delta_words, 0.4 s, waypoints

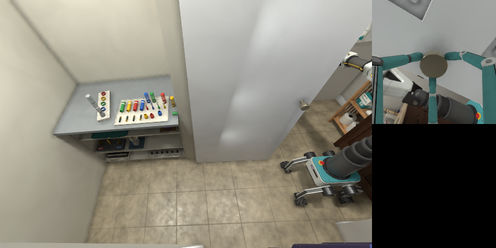R 691 878 860, 1 0 -100, 1 100 0, 47, tips 0 -30 199, 25 15 199, -28 12 199. Base. Camera 998, -8 81 59, 100 9 0

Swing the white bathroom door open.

R left 1 down 1 tipaway 0 open 8t500494500i506502500m496505500 B500500500
